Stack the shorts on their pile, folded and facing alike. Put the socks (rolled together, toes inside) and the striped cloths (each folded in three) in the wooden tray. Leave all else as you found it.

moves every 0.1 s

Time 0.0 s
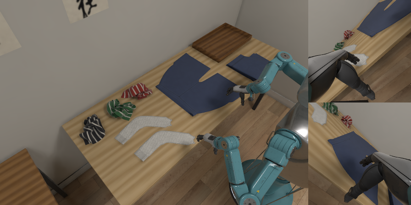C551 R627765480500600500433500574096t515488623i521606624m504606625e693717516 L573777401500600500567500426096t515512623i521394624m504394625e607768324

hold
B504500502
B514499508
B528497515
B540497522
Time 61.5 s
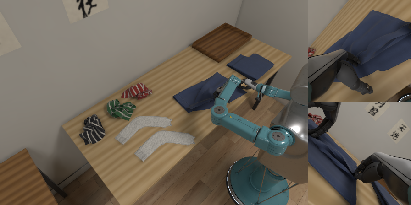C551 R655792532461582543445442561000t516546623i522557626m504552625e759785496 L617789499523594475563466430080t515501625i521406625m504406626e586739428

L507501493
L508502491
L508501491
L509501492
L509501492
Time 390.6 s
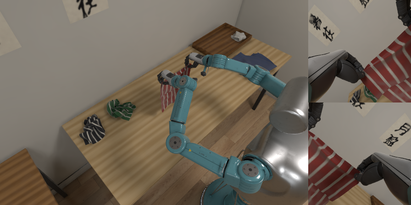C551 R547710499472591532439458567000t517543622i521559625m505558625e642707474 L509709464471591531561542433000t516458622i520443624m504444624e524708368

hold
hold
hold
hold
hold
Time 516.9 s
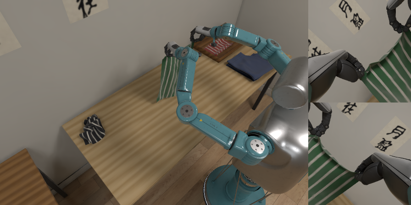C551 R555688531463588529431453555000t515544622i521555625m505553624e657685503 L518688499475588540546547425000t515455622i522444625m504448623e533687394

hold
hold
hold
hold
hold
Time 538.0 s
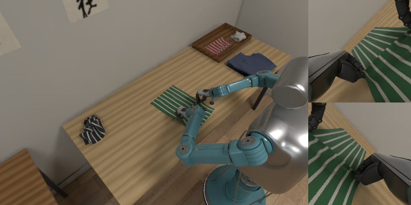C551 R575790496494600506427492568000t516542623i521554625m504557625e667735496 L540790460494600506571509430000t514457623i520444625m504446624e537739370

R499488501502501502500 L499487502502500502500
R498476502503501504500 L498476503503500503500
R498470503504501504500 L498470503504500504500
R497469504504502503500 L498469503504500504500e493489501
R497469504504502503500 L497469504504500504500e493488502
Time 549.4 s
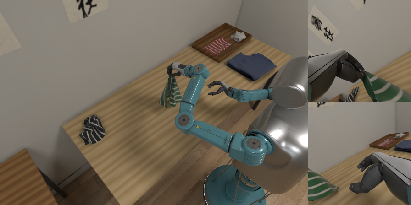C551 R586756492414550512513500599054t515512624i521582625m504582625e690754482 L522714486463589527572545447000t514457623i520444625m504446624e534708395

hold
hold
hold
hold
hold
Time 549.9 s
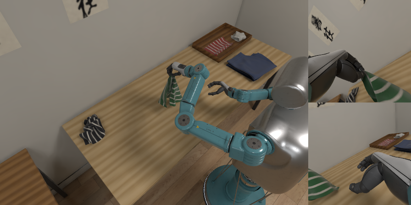C551 R586756492414550512513500599054t515512624i521582625m504582625e690754482 L522714486463589527572545447000t514457623i520444625m504446624e534708395

hold
hold
hold
hold
hold
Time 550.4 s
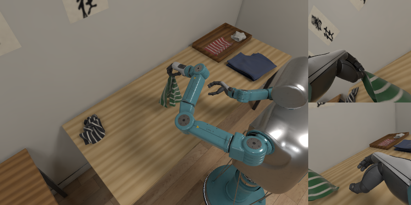C551 R586756492414550512513500599054t515512624i521582625m504582625e690754482 L522714486463589527572545447000t514457623i520444625m504446624e534708395

hold
hold
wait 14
L500500501
L501500502 B500502500
L503500503 B500504500
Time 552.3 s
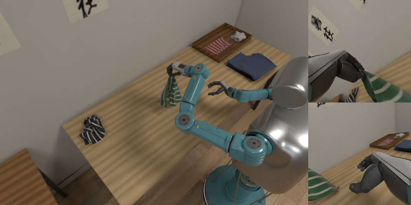C551 R586756492414550512513500599054t515512624i521582625m504582625e690754482 L522714486463589527572545447000t514457623i520444625m504446624e534708395

L504500503 B500505500
L505500504 B500506500
L506500505 B500508500
L506500506 B500509500
L507500507 B499510500
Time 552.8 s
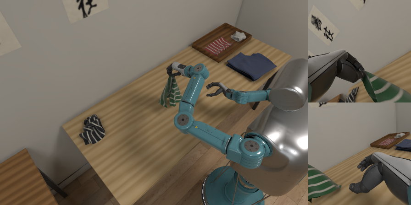C551 R583756489414550512513500599054t515512624i521582625m504582625e687754479 L522715486463589527572545447000t514457623i520444625m504446624e533707395

L509500508 B499511500
L510499509 B500512500
L510499510 B500513500
L510500510 B500514500
L512500510 B500515500
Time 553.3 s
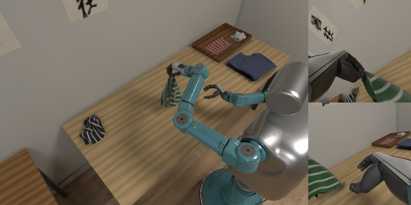C551 R578756484414550512513500599054t515512624i521582625m504582625e682754474 L522714486463589526572545448000t514457623i520444625m504446624e532707395

L512500511 B499516499
L512500511e510495511 B499516499
L513500511e510494511 B500516500
L513500512 B500516500
L512500512 B500516500
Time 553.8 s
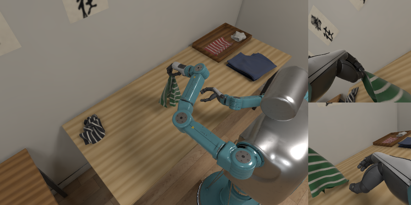C551 R571756478414550512514500599054t515512624i521582625m504582625e676754468 L522715487463589526572545447000t514457623i520444625m504446624e532705395

L513499511 B499516500
L513500511 B499516500
L512500511 B500516500
L511500511 B500515500
L511500511 B500515500
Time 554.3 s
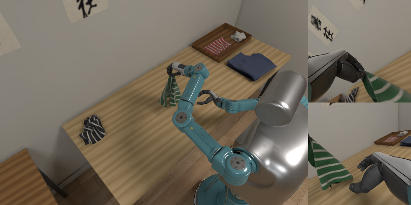C551 R565756472414550512514500599054t515512624i521582625m504582625e670754462 L522715486463589526572545447000t514457623i520444625m504446624e532703394

L511500510 B500514500
L510499509 B499513500
L509500508 B499512500
L509499507 B500510500
L508500507 B500509500
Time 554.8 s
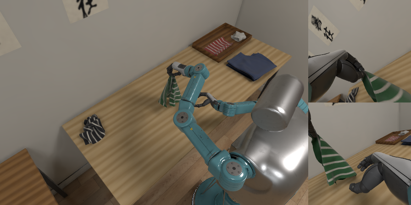C551 R560756467414550512514500599054t515512624i521582625m504582625e665754457 L522714486463589527572545447000t514457623i520444625m504446624e533702394

L506500507500499500500 B500508500
L505500505 B500507499
L504500503 B500506500
R500500500 L504500503 B500504500
B500502500
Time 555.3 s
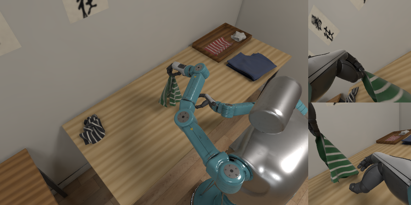C551 R558756465414550512514500599054t515512624i521582625m504582625e662754455 L522714486463589526572545448000t514457623i520444625m504446624e534701393

L501500501
hold
hold
hold
R493499497500506501500t500502500i500498500m500498500
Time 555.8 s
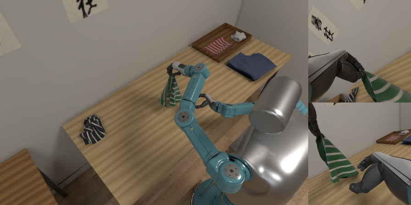C551 R558756465414550513515500599054t515512624i521582625m504582625e662754455 L522714487463589526572545448000t514457623i520444625m504446624e534701393

R485499493500513503500t500504500m500499500
R480498491500515503500t500502500m500498500
R481498491500515503500t500502500i500499500
R482498492500516503500t501508500i500494500m500497500
R481498492501516503500t500504500i500495500m500495500e459503479
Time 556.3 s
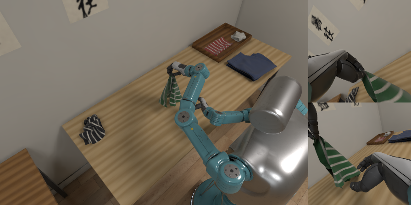C551 R549755462418545536541502591044t516518624i521577625m504579625e643760443 L522714487463589526572545448000t514457623i520444625m504446624e534701393

R481497491501515504500t500504500i500495500m500495500e460499480
R481498492500515504500t499503500i500495500m500495500e463497479
R482500496500514503500m500495500
R483502499500513502500t500501500i500498500m500499500
R484503501500513503500t501507499i500495499m500497499e471490490
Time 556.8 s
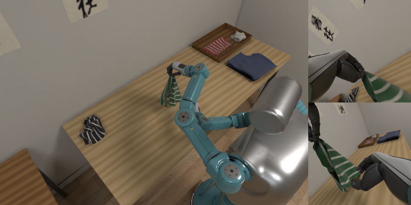C551 R539755460428541556563504578035t515522624i521571625m504572625e624758433 L522714486463589526572545448000t514457623i520444625m504446624e534701393

R484503501500512503500t500503500i500497500m500496500e471485495
R484503502501512503500t500499500i500499500m500499500e471482496
R485503502500511502500t500504500i500496500m500498500e472482495
R491502501500507501500t500499500i500499500m499500500e482488496
R496500500t501507499i500495499m500497499e493496498
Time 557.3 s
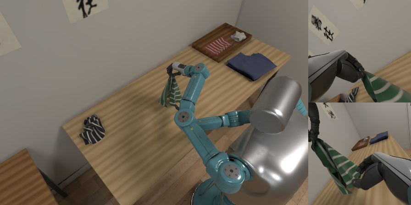C551 R533756461438537569576506565027t515526624i521567625m504569625e611750430 L522715487463589526572545448000t514457623i520444625m504446624e534701393

Rt500499500i500502500m500499500e499499500
Rt500503500i500498500
Rt499497501i500503501
hold
hold
Rt500499500
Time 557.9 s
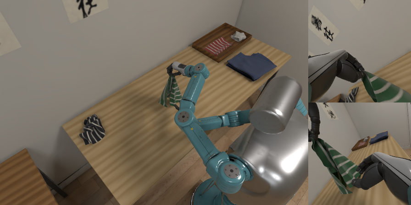C551 R533756461438538568575506565028t515525624i521568626m504568625e610750430 L522714487463589526572545448000t514457623i520444625m504446624e534701393

hold
hold
R497503504
R494505509e496495505
R492506511e494493507
R492507511e494492506
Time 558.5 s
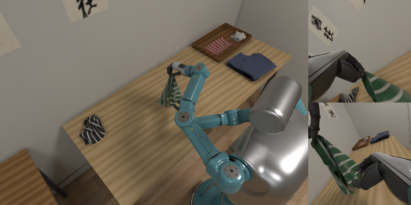C551 R530758464438537569576506565028t515525624i521568626m504568625e609748431 L522715487463589526572545448000t514457623i520444625m504446624e534701393

R492506510e494492504
R492506510e494492504
R492506510e494493504
R492506510e494493503
R495503506e496495502
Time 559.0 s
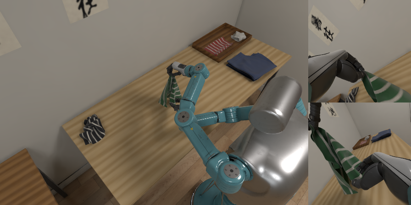C551 R526761470438537569576506565028t515525624i521568626m504568625e606744433 L522715487463589526572545448000t514457623i520444625m504446624e534701393

hold
hold
Rt500502500i500498499m500498500
Rt500503499i500497499m500499500
Rt501509498i500493498m500498499e498498503
Rt500501500i501500500m500501500
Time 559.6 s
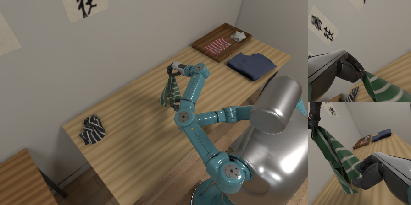C551 R526761469438538568575506565022t515529623i521565625m504567625e606744434 L522715487463589526572545448000t514457623i520444625m504446624e534701393

Rt500506499i500497500m500498500
Rt501511497i500494498m500496499
Rt501516495i499490497m500494498
R499500500t501513496i499492497m500494498
Ri500495499e498496503
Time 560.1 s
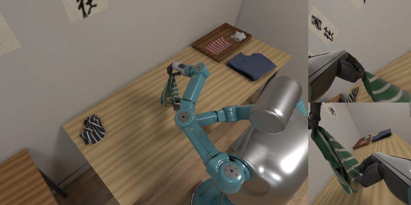C551 R526761470438538568575506565002t516542620i520557622m504562623e605743434 L522714487463589526572545448000t514457623i520444625m504446624e534701393

Rm500497500
Rt501506498i500495499
Rt501507498i500494498m500497500
Ri499493498m500497500
Rt501508497m500496499
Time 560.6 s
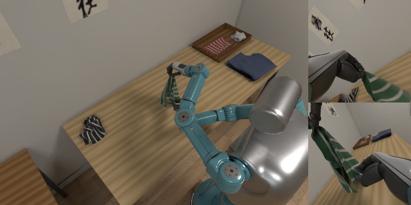C551 R526761470438538568575506565001t516543621i521557623m504559624e605742435 L522714487463589526572545448000t514457623i520444625m504446624e534701393

Rt501509497i499492498
Rt501509497m500496499
Ri500491497
Rt501510496m500496499
Rt501511496
Ri500491497
hold
Ri500490497
Rm500495499
Ri499490496
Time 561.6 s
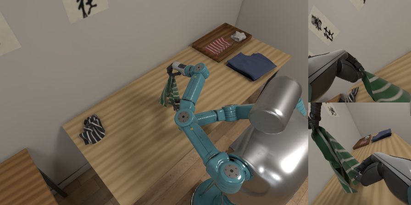C551 R526761470438538568575506565000t516542622i521556625m504557625e605742435 L522714487463589526572545448000t514457623i520444625m504446624e534701393

Rt501512495i499490496
Rt501513495m501495498
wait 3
R504494501501495498500i499489496e508499515 L494496497500503500500e489497495
R509488502502489495500 L489493495500506500500e479493489
R512486503503487494500e525506526 L486492493500507500500e475490486
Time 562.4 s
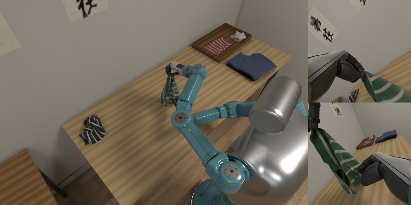C551 R528758470433539563569502573000t516541622i521556625m505557625e609742441 L519713485464589528569546444000t514457623i520444625m504446624e530700391

R511486503503487494500e526509519 L486493493500507500500e476490486
R511485503503487494500e526508517 L486493493500507499500e478493486
R511485503503486494500e525504519 L486492494500507499500
R511485503504486494500e524499522 L487493494500507500500
R511486504504487493500t501514495e523495523 L487493493500507500500
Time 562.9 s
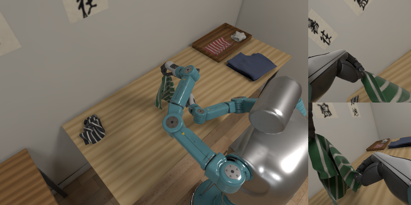C551 R534750471424544547548490587000t516541622i520556625m505557625e622745452 L513709482468589533561546436000t514457623i520444625m504446624e519697384

R507486507505487492500e519491522 L487495492500506499500
R503485511506488491500e516487522 L487496492500505499500
R501485513506488490500m500494498 L487498492499504500500
R501485514506488490500 L488498491499504500500
R501485514507488490500 L488498491500504499500
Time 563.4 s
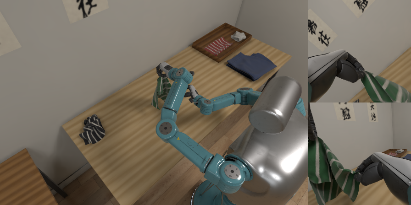C551 R535743477423553535525474593000t517541623i520556625m504556625e630739463 L506707477472589535556545430000t514457623i520444625m504446624e512697377

R501485514507488490500i500488495 L488497491500504499500
R500485513506487490500t501515494 L488497491500504500500
R500485514506487490500 L488497491499504500500
R501485513507488490500e514477516 L488498491499503499500
R500485513507489489500 L488498491500503499500
